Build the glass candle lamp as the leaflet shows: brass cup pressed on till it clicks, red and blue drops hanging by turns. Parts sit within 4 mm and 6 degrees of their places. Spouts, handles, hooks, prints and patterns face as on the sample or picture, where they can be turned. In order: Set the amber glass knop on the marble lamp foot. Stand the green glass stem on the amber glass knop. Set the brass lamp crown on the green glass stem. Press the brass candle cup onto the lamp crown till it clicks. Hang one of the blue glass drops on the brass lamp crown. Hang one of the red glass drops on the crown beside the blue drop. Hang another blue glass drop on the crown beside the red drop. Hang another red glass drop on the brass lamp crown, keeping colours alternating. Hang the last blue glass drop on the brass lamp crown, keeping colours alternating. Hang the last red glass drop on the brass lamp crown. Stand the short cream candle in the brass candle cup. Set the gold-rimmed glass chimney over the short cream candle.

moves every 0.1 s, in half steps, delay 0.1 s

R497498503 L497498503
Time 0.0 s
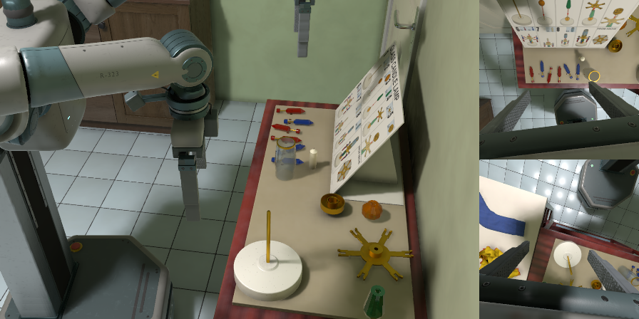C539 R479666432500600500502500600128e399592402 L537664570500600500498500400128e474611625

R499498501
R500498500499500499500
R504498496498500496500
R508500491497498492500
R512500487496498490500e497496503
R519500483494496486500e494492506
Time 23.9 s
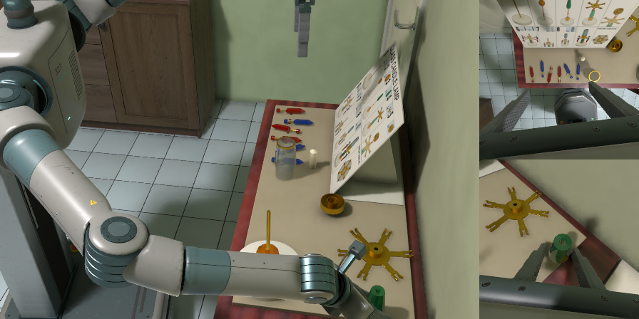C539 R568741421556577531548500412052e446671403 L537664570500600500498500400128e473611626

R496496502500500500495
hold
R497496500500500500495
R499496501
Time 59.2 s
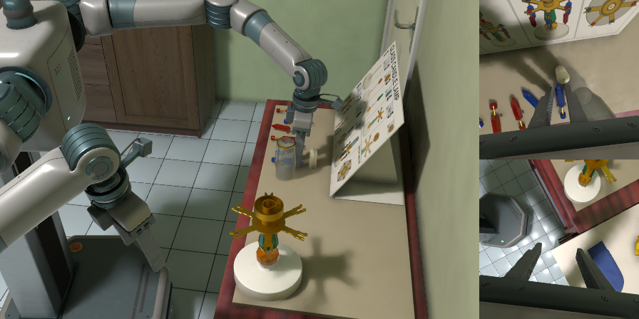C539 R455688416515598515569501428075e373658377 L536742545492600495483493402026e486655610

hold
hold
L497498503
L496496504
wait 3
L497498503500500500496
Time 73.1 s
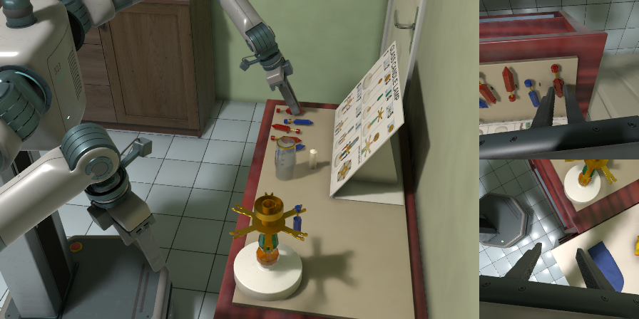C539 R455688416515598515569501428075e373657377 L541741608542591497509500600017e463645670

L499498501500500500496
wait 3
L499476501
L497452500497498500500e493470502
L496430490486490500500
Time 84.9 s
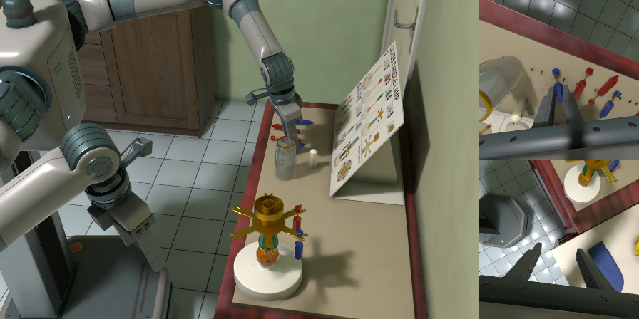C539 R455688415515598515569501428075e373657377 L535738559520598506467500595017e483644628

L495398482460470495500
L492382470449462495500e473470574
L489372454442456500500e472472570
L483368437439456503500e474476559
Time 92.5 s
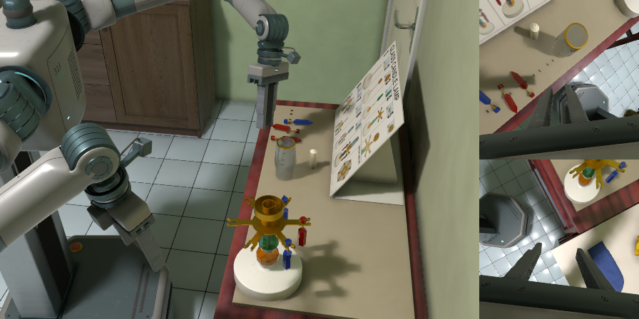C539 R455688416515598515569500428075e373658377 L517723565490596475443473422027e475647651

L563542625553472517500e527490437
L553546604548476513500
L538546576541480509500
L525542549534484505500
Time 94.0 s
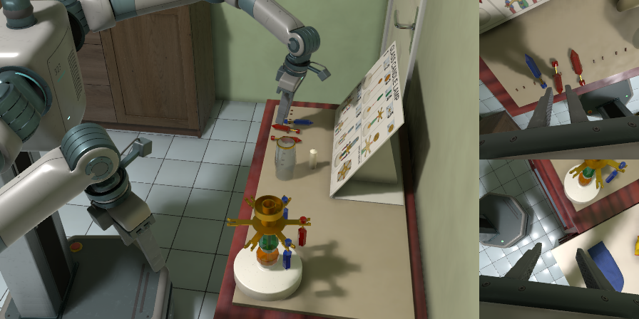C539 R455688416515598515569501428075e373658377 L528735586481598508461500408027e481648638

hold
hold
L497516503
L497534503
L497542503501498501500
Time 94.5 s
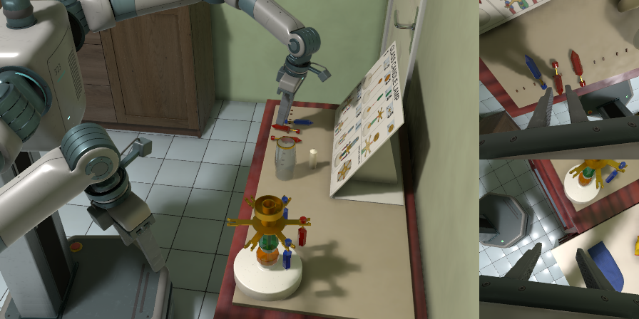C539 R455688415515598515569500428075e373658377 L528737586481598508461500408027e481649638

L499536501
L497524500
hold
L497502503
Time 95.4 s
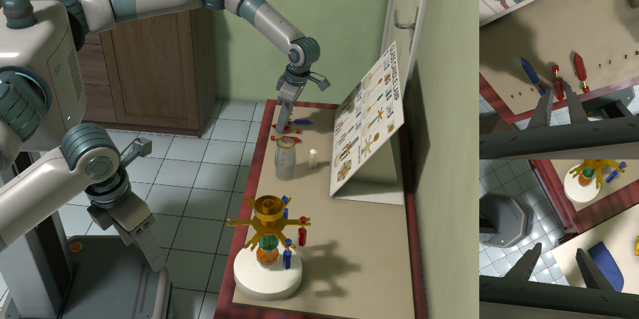C539 R455688416515598515569501428075e373658377 L528742586481598508462500408027e481652637

hold
L499498501500500500496
hold
L499498501500500500496
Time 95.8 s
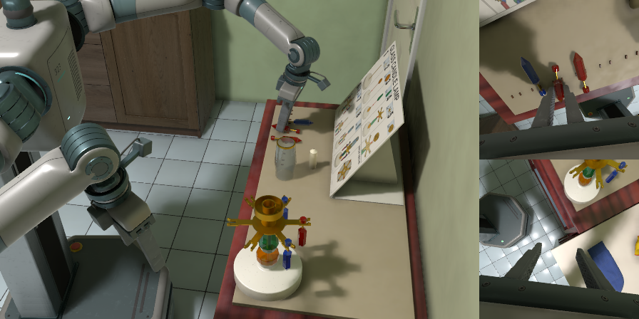C539 R455688416515598515569500428075e373658377 L528742586481598508462500408019e481652637

hold
L497498503500500500496
hold
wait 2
L499476501e500480494
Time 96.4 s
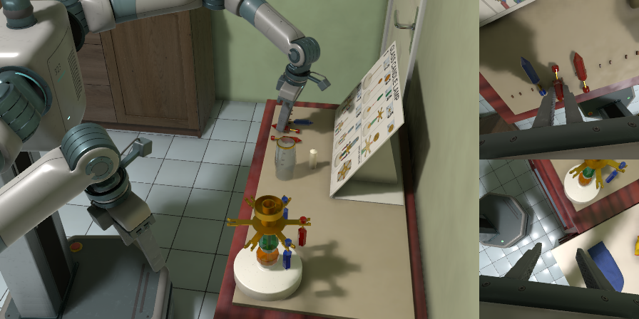C539 R455688416515598515569501428075e373658377 L528742586481598508462500408017e481652637

L497450497497502497500e497468503
L495426482493502487500e488450521
L489414462484502476500
L483408431478504465500
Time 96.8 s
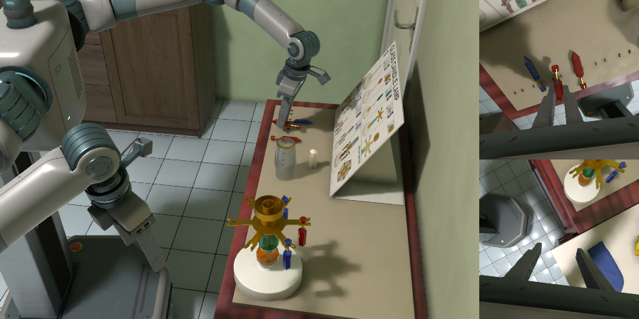C539 R455688415515598515569501428075e373658377 L528734584484599506461500408017e479645640

L474408403474504458500
L465414378471504455500e481446523
L462420364469506454500
L459430358469506454500
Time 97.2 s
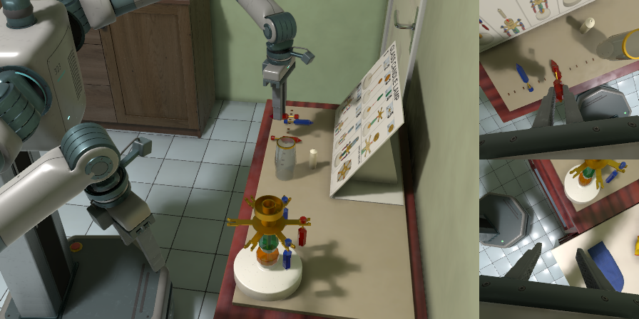C539 R455688416515598515569501428075e373658377 L524720568508599493459497409017e476636645

L455440354471506453500
L452452351472506454500e512476456
L452460348472506454500
L452470345471504453500
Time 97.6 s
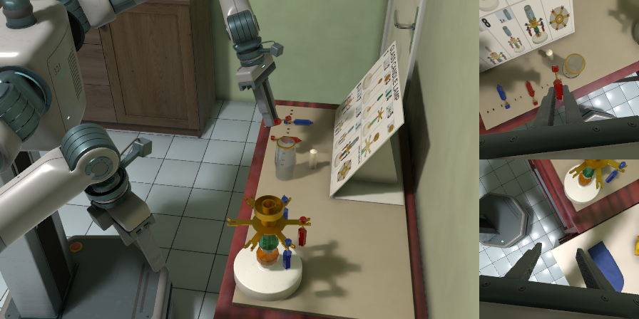C539 R455688416515598515569501428075e373658377 L517711544534591477455495411017e477631639

L452480345472504451500
L450490347472504451500
L450496347472504451500e538566370
L450502347472504451500e532580354
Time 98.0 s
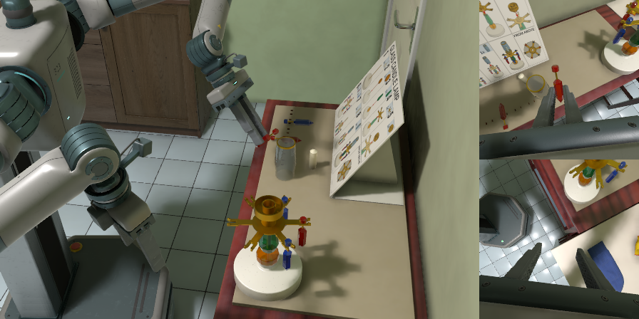C539 R455688415515598515569501428075e373657377 L510708519556575464451495413017e483638621

L449506348472504448500e524590343
L453510350472504448500e511598333
L456512352474502450500e498600332
Re503498500 L466510365476502452500e485592345
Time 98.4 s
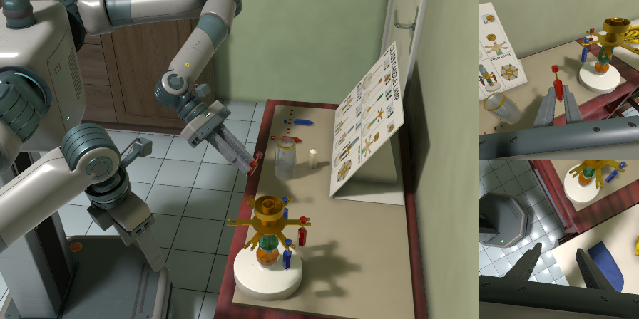C539 R455688415515598515569500428075e373657377 L503710493573550454448497414017e486652595

L478508382478502457500e476582363
L491502408482500464500e477560397
L500498434488500472500
L503496462493500482500
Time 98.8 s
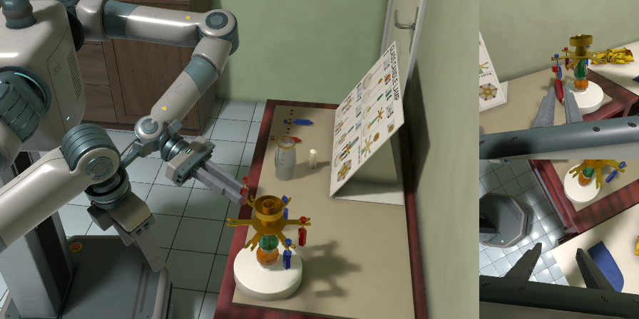C539 R455688415515598515569501428075e373657377 L499712474582526449448499415017e483663576

L502498483
hold
hold
hold
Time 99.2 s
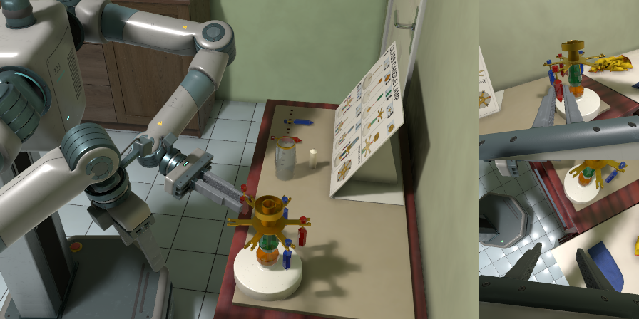C539 R455688416515598515569500428075e373657377 L500712470583521449447500415017e482665573

L504498493
L510496484
L512496479
L514496477
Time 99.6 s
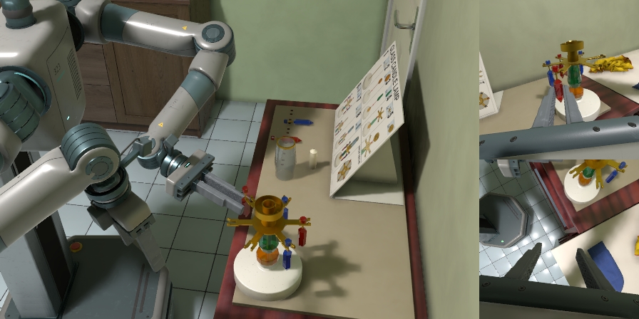C539 R455688415515598515569500428075e373657377 L501712468583521449448500415017e482665572

L514498477e494496480
L517498480e495496485
L525498491e500492497
L537496502
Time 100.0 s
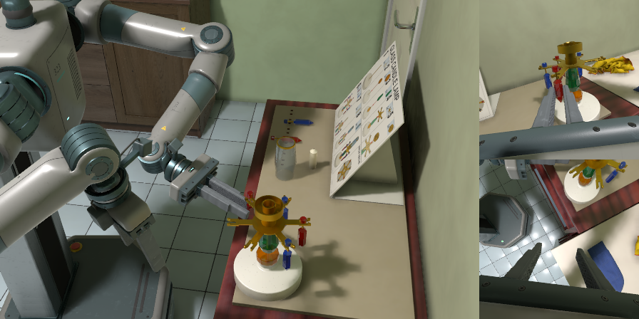C539 R455688415515598515569501428075e374658377 L504712464583521449447500415017e481665570

L545496510
L548496510
L550498506
L550498500e503494508
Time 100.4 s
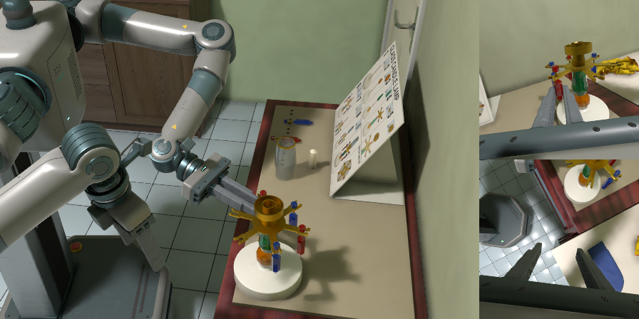C539 R455688416515598515569500428075e374658377 L512712466583521449447500415017e482664574

L549498492
L544498486
L534506488
L520512491
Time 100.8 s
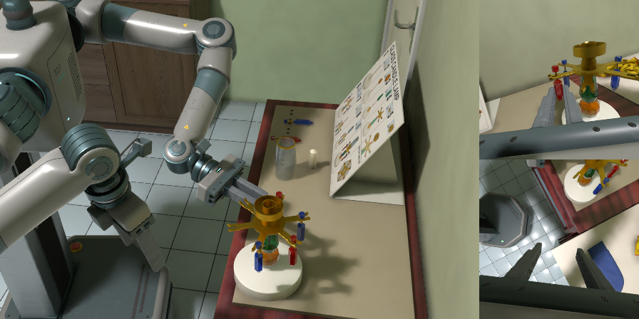C539 R455688415515598515569501428075e374658377 L520712464583521449448500415017e482664574

L508512497
hold
hold
L499498501
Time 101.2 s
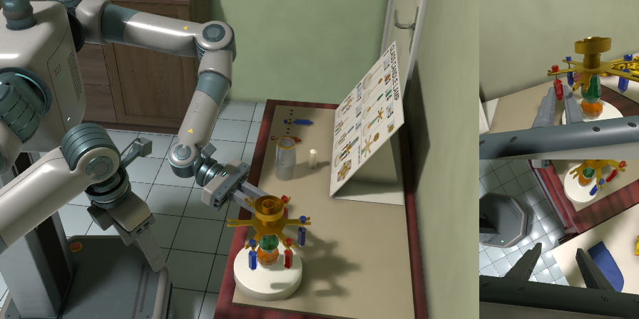C539 R455688416515598515569500428075e374658377 L522714463583521449447500415017e482665574

hold
hold
L499498501500500500510
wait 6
L497496503
hold
hold
hold
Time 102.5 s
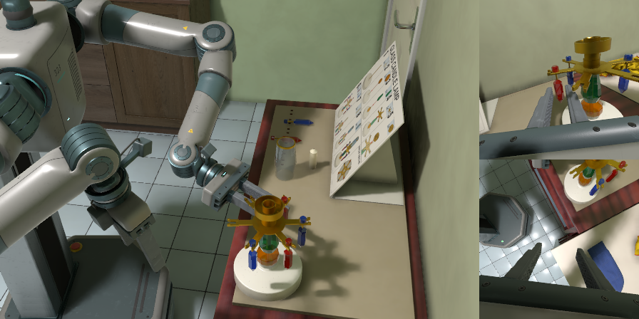C539 R455688416515598515569501428075e374658377 L521714463583521449447500415027e482665574

L480496515500500500505e500496500
L462496528e503494511
L453496541502498504500e506490520
L460496553503498508500e509486531
L487490577505494515500e515470556
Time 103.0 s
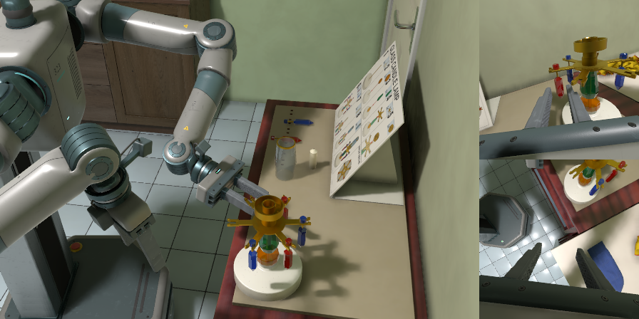C539 R455688416515598515569500428075e373657377 L516714467583522449448500415032e483664577

L518484597508492521500e520456586
Re503500500 L545480615508492527500e519446607
L562478623509492528500e515438623
L570476626509492528500e508436624
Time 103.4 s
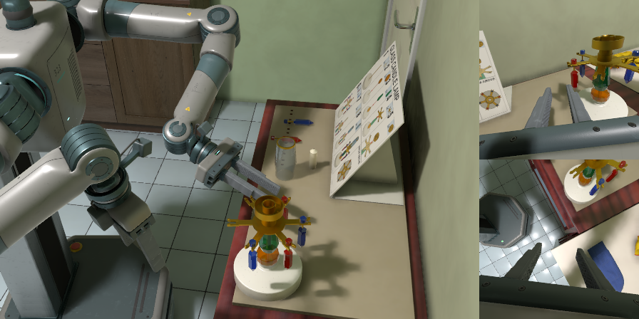C539 R455688416515598515569501428075e374658377 L519712483582534453451497413032e486656593

L572478627509490528500e501438620
L572482630508490527500e494440616
L569484633508490527500e487438609
L564490639509488528500e481440606
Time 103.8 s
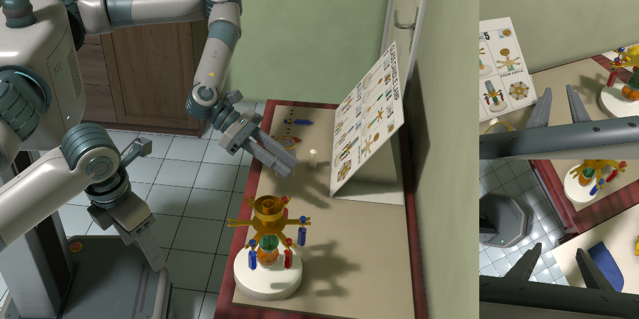C539 R455688415515598515569501428075e373657377 L532709504577549459457494410032e486645613

L558494642510488527500e477444602
L551500643510488527500e474452597
L544506645510488527500e471456591
L536514648510488527500e468460588
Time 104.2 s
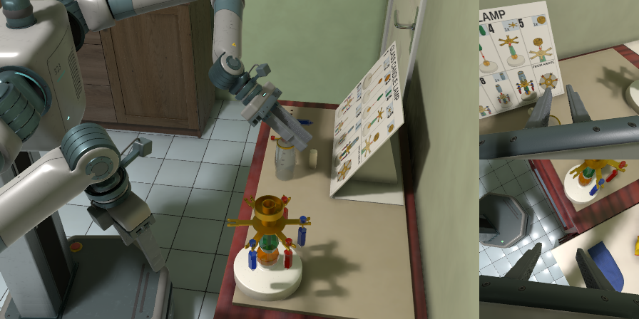C539 R455688416515598515569501428075e373658377 L541709527571562467463493407032e481637630

L529520649510488527500e466466584
L521526651509488525500e466476578
L514532652510486527500e468484574
L507538651510486527500e469490567
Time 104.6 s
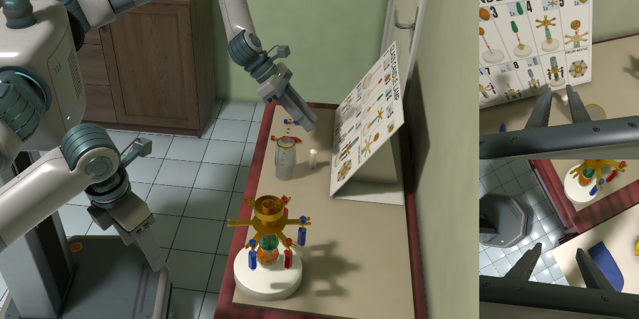C539 R455688416515598515569501428075e373658377 L546712551563574476471494405032e475632644

L503544647510486527500e472498561
L497554644512486525500e473506557
L496558637510486524500e478510546
L493562620512488522500
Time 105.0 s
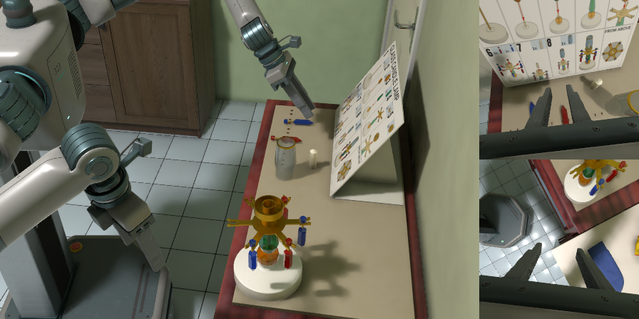C539 R455688416515598515569501428075e373658377 L547720575553583485479496402032e471632654

L494562599510488521500
L492558569509490517500
L494550544507492513500
L495532523
